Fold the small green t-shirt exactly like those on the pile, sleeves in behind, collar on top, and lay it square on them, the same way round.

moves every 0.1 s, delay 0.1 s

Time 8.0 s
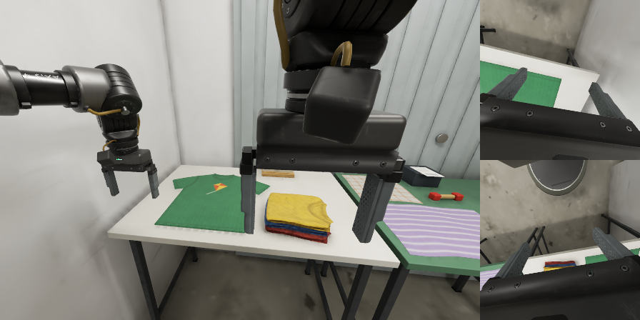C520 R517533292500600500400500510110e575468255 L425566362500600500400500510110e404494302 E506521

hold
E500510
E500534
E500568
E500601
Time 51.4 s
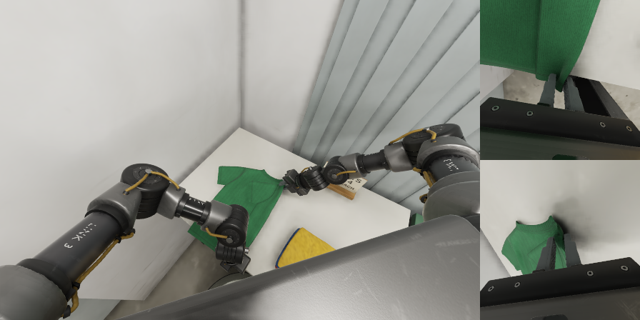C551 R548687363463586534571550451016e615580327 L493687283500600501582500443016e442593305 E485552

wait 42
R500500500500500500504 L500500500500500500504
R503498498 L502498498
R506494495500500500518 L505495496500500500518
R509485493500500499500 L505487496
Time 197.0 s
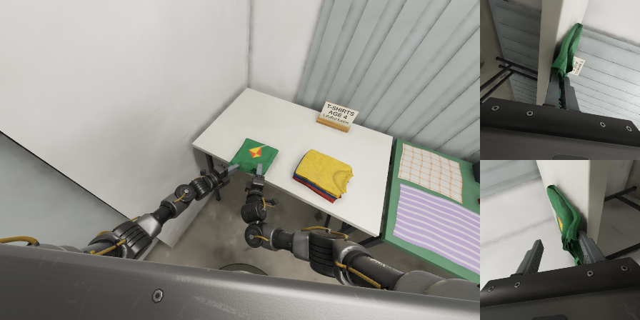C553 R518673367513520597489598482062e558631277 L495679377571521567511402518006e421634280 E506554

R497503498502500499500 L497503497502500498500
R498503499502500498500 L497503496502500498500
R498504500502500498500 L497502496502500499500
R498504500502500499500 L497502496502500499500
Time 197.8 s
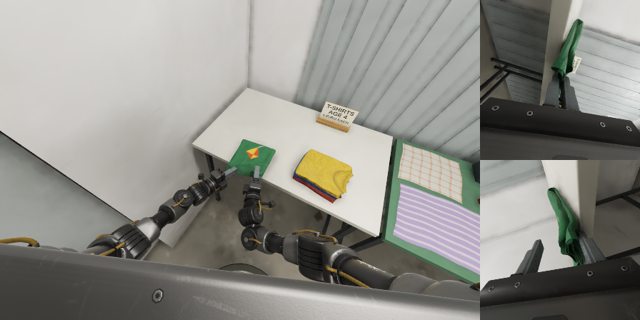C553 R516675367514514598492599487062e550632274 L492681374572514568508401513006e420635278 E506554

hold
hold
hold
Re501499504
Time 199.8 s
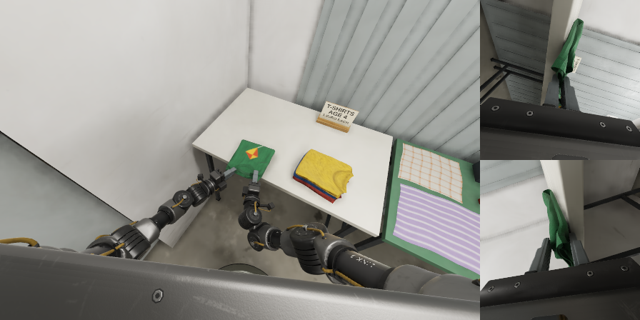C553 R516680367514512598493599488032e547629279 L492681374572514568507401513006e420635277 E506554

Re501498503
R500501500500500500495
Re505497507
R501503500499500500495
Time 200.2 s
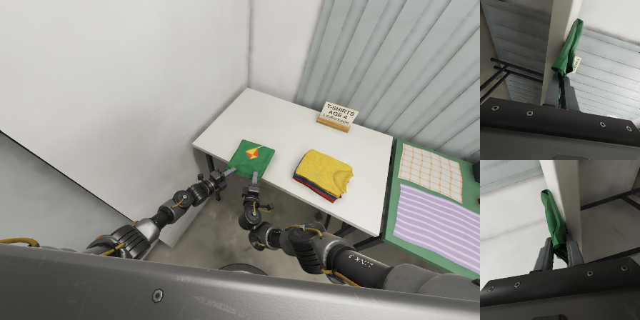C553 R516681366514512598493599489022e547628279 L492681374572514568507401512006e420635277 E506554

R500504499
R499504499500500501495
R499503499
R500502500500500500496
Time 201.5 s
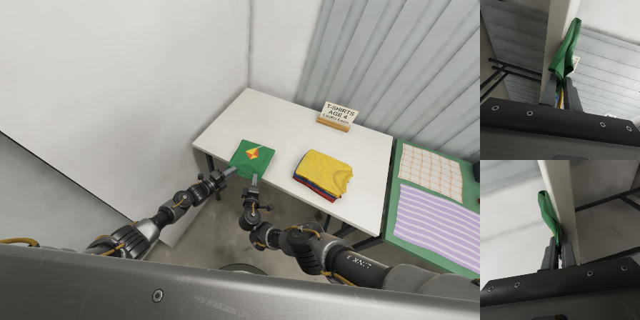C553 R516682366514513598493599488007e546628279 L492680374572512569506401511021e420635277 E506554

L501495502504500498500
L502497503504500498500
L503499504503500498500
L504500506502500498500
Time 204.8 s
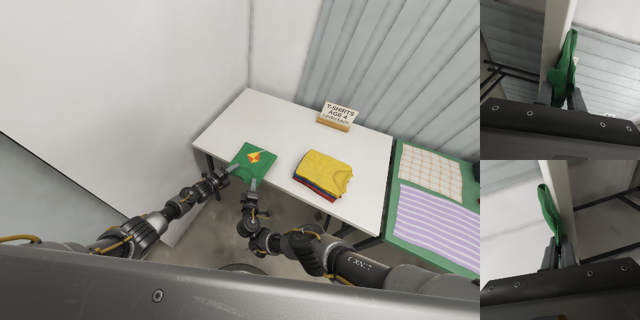C553 R514681360514513598493599488007e547629278 L496681378572510569505401509023e426634283 E506554

R500495500500500500523
R501494501 L500500500500500500495
R501495502500500500504
R502497503 L500500500500500500495
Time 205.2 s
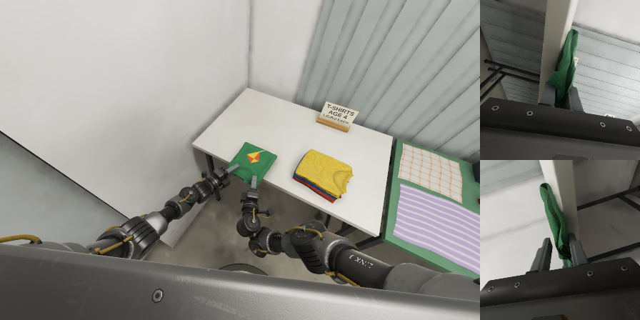C553 R514679360514513598493599488034e548628280 L496681378572510569505401509014e426634283 E506554

R502498504
R503499507 L500500499500500500497
R504500509
R505499510
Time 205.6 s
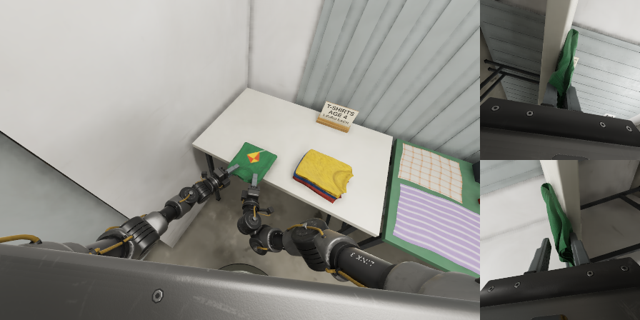C553 R515679362514513598493599488034e549628281 L496681378572510569505401509010e426634283 E506554

R504499509
R503499508 L500500500500500500497
R502499505
hold
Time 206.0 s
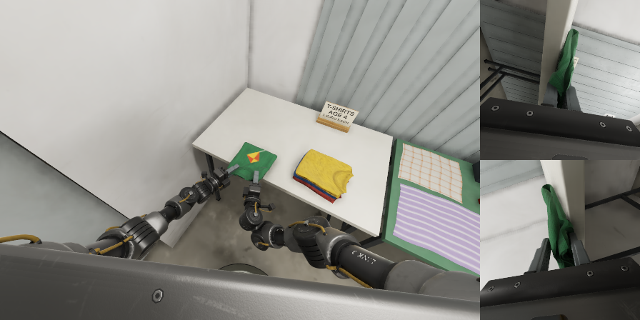C553 R517679366514513598493599488034e550627283 L496681378572510569505401509009e426634283 E506554

hold
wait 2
R500502500500500500495
R500504500
R500505499500500500495
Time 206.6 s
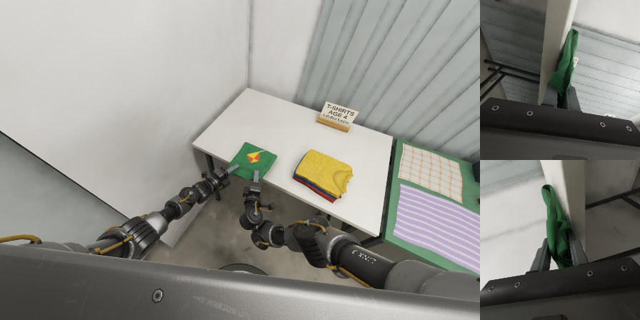C553 R517679366514513598493599488029e550627283 L496681378572510569505401509009e426634283 E506554

R500505499
R499505499500500500495
hold
R500501500500500500495
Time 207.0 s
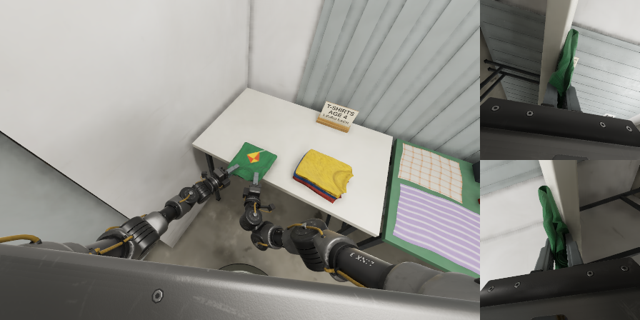C553 R517681366514513598493599488020e548628281 L496681378572510569505401509009e426634283 E506554

R500500500
R500500500500500500495
hold
R500500500500500500497
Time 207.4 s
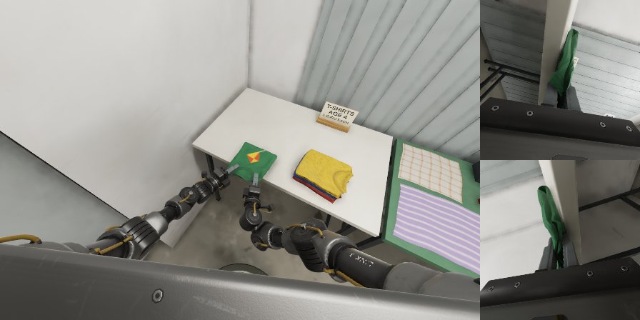C553 R516681366514513598493599488011e548628281 L496681378572510569505401509009e426634283 E506554

hold
R500500500500500500497
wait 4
Re498503495
Re496504492
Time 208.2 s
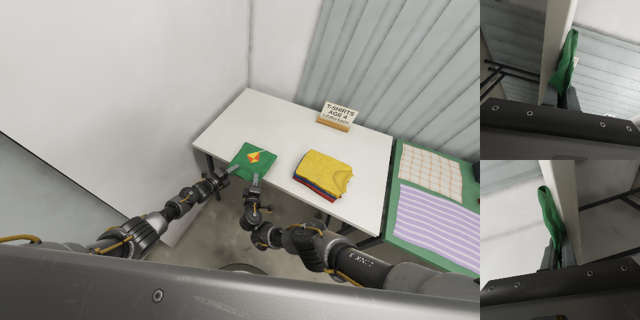C553 R516681366514513598493599488008e548628281 L496681378572510569505401509009e426634283 E506554

hold
hold
hold
R500497500499500500500 L501497500499500501500
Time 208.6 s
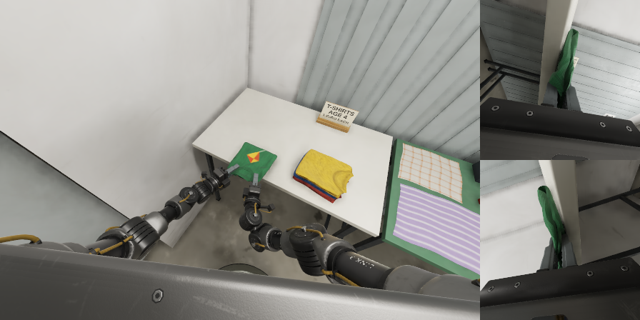C553 R516681366514513598493599488008e547629279 L496681378572510569505401509009e426634283 E506554

R501493500 L501493501498500501500
R502489501498500501500 L501489501497500502500
R502487502498500502500 L501486501497500502500
R501485503498499502500 L501485502497500502500
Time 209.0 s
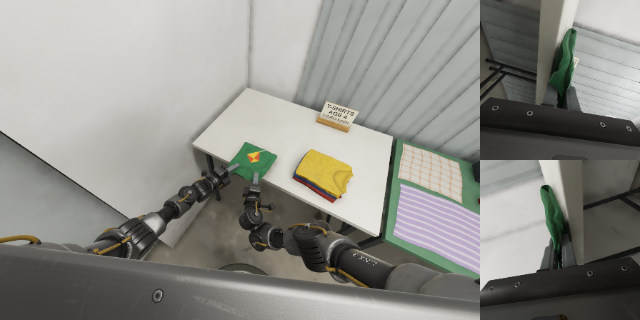C553 R517679366514514598492599487008e551628281 L496679378572513569506401512009e424634282 E506554

R502486503498499501500 L501485502497500502500
R502485503498500501500 L501485502496500502500
R502486503497500501500 L501485502496499502500
R502485503498500502500 L502485503497499502500
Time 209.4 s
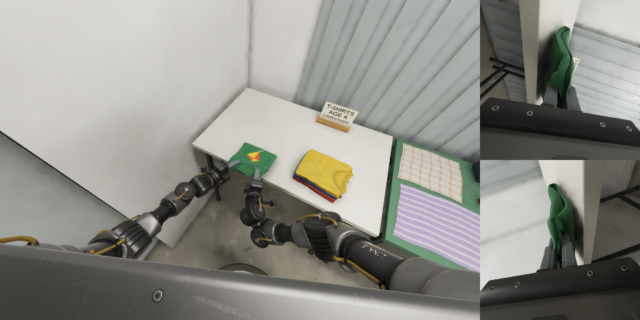C553 R517673367513518598490598483008e558626287 L496673379571518568509402516009e420634280 E506554

R503485503498499502500 L502485503498500502500
R502485504498499501500 L502485503498500501500
R503485505498500501500 L502485504498499501500
R502485505498500501500 L503485504498499501500
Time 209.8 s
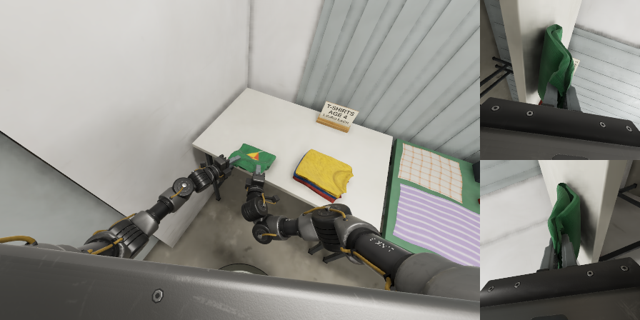C553 R518667368512522597489597480008e563623291 L497667380570522568511403520009e418634280 E506554

R503485504498499501500 L503485505498500502500
R504486505498499502500 L503485504497500502500e501499504
R504486505498500502500e512497502 L503485505
R504486505498500501500e511501498 L504485504498499501500
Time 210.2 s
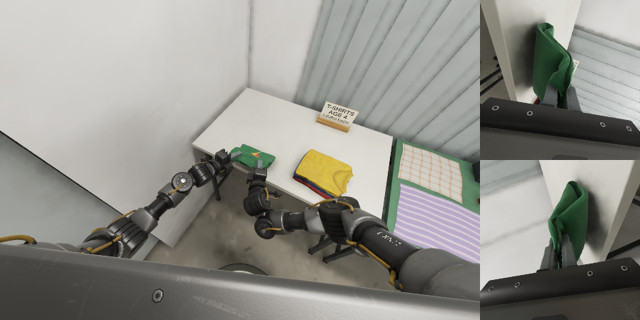C553 R519661370510525596487596477008e568619295 L498661382569526568513404524009e418633282 E506554

R502485504498499501500e511502496 L503485505498499501500
R502485504e510502497 L503485504498500501500
R503485505499500501500e508502496 L503485505
R503485505499500501500e507503495 L503486504499500501500
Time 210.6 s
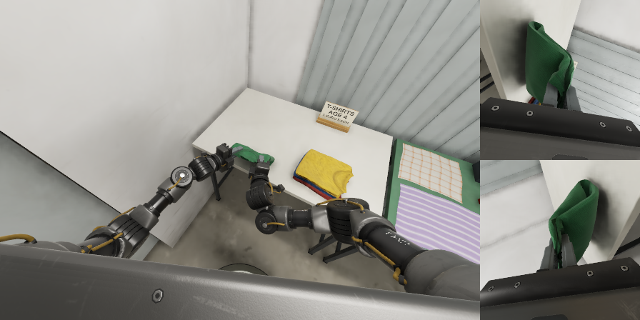C553 R521655372509528596486595474008e572620294 L499655384568529567514405526009e418632284 E506554

R504485505499499501500e507503495 L503485504498499501500
R504486505499499501500e507503495 L503485504
R503485505499500501500e505503496 L503485505
R503485505499500501500e505500500 L503485505499500501500
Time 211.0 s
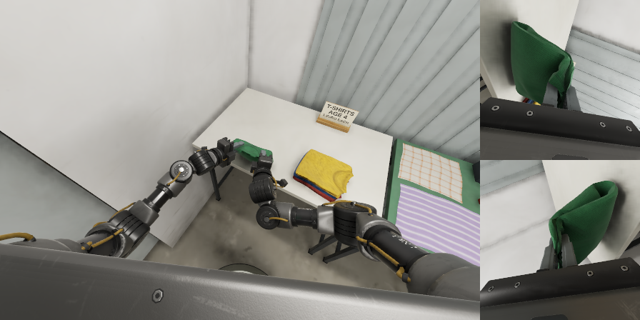C553 R522649374508530595485595472008e576621292 L500649386567531567515405528009e419631287 E506554

R503486505e506496503 L503486505498499501500
R503488505499499500500e506495504 L503488504
R502491503e504496504 L503491503
hold
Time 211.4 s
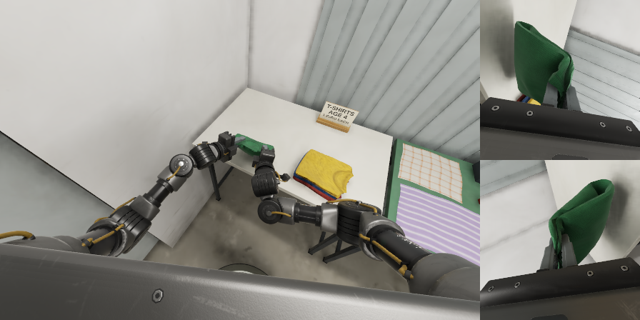C553 R523643377508531595484594471008e578620293 L502644388566533567516406530009e419630289 E506554

R500498500
R500500500
hold
hold
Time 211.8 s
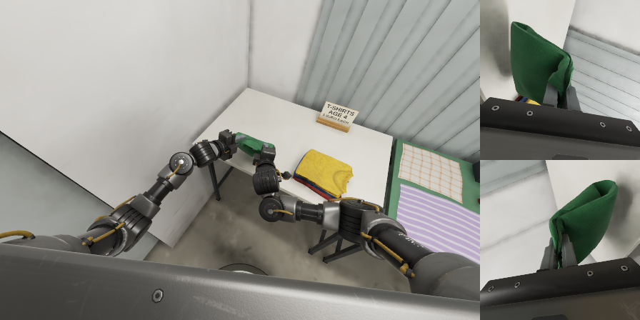C553 R523642377507531595484594470008e578619294 L502642388566533567516406530009e420629290 E506554

hold
hold
hold
hold
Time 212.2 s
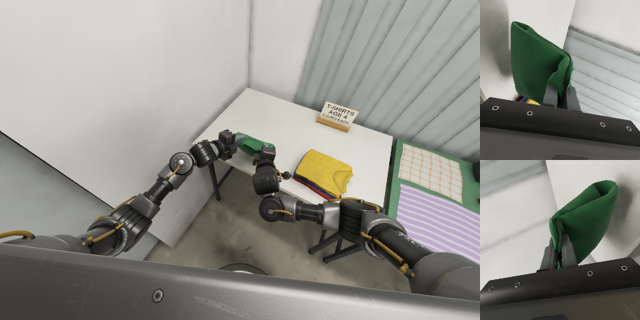C553 R523642377507531595484594470008e578620294 L502642388566533567516406530009e419629290 E506554

hold
hold
hold
hold
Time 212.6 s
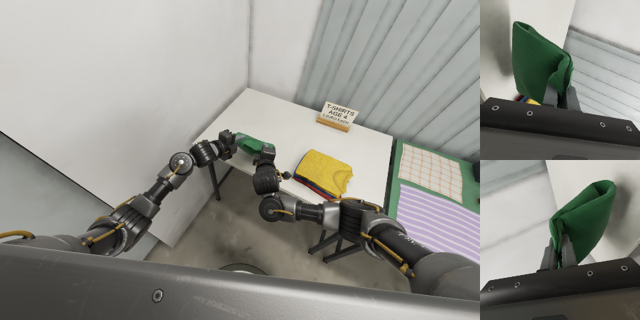C553 R523642377507531595484594470008e578620294 L502642388566533567516406530009e419629290 E506554

R500496500e500496500 L500496500e499496501
R500489500e500490500 L500489500e499489501
R500481500e500482500 L500481500e500482501
R500475499e500478501 L500475499e500478501
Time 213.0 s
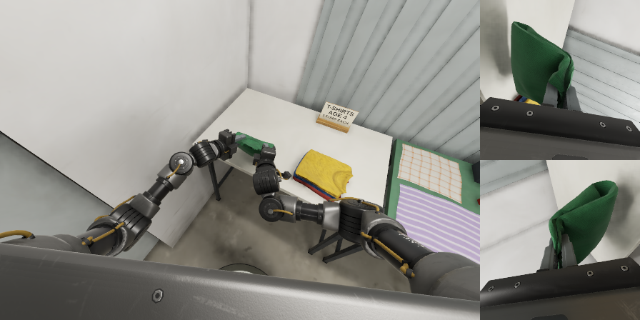C553 R523642377507531595484594470008e578619294 L502642388566533567516406530009e419629290 E506554

R500473499e500477501 L500473499e499477501
R500475500e500477501 L500474499e499477501
R500478500e500478500 L500478500e500478500
R500478500e500478500 L500478500e500478500
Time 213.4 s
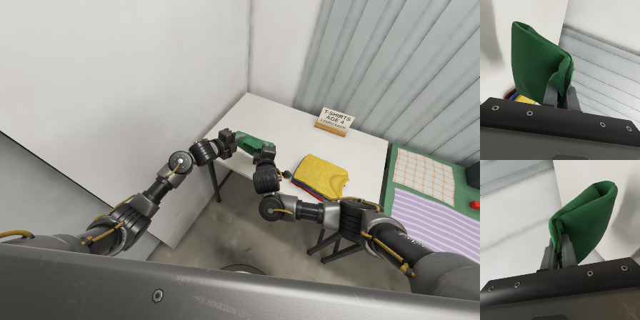C553 R523640377507531595484594470008e578619294 L502640388566533567516406530009e419629291 E506554

R500479500e500478500 L500479500e500478500
R500480500e500478499 L500480499e501478499
R500485499e500481498 L500486499e501480498
Le501489499
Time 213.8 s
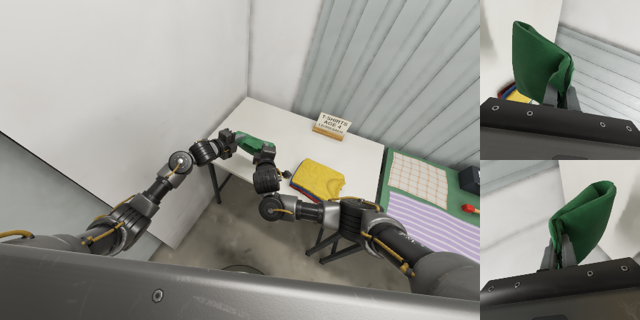C553 R523641377507531595484594470008e578619294 L502641388566533567516406530009e419629291 E506554

L500499500
hold
hold
hold
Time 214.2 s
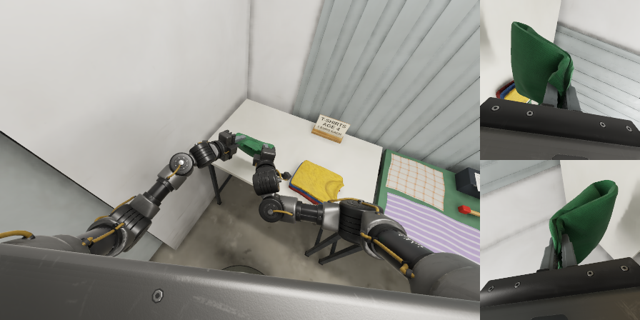C553 R523642377507531595484594470008e578620294 L502643388566533567516406530009e419629290 E506554

hold
hold
hold
E489499
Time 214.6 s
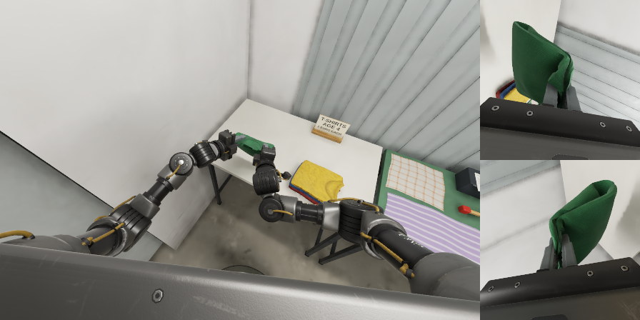C553 R523642377507531595484594470008e578620294 L502642388566533567516406530009e419629290 E506554

E466496
E435493
E402489
E374486
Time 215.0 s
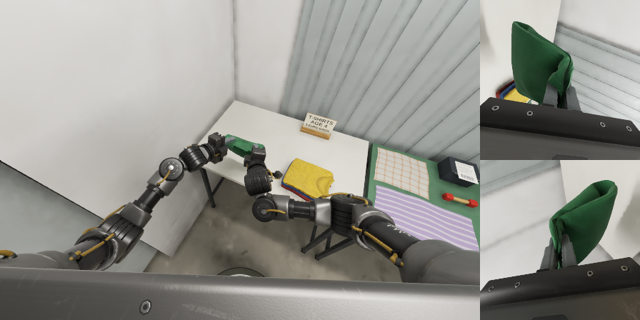C552 R508642378497531595488594469008e571620302 L485643387559533574512406532009e414629281 E500553

E354483
E344482
E344482
E353483
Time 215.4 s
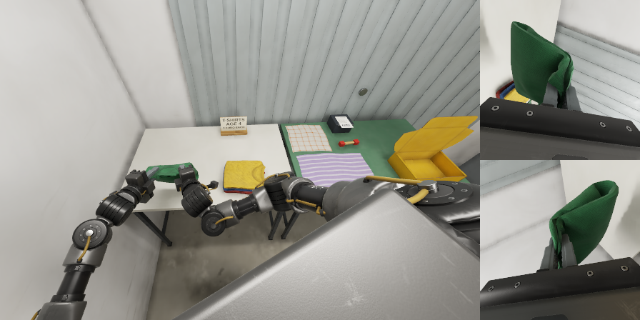C548 R429643359447531579506594467008e524621328 L405644355510533594493406533009e402630226 E467550

E373485
R500500500 E402488
E437493
hold
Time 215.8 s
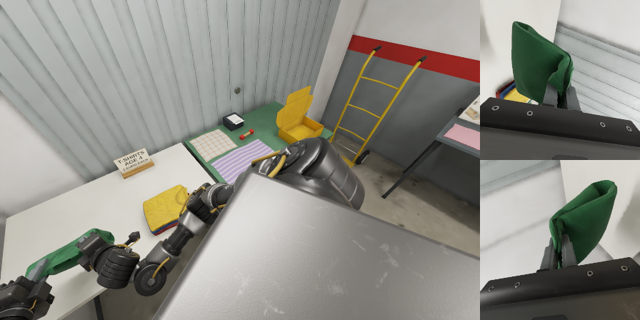C545 R373645300413531537523594476008e469622325 L355645283457533584476406524009e422631174 E435546

hold
hold
hold
hold
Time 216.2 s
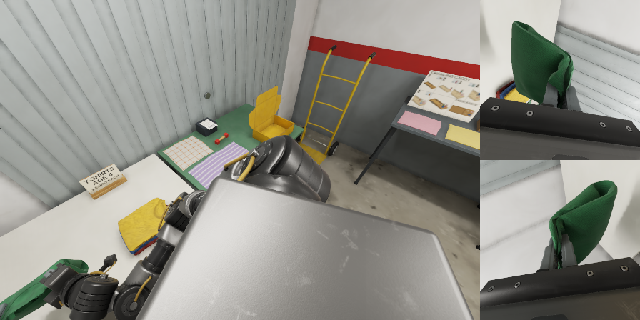C544 R366645285409531527526594478008e459622321 L350645267448533579474406522009e429632165 E428545

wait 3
E510501
E532504
E563507
E597511
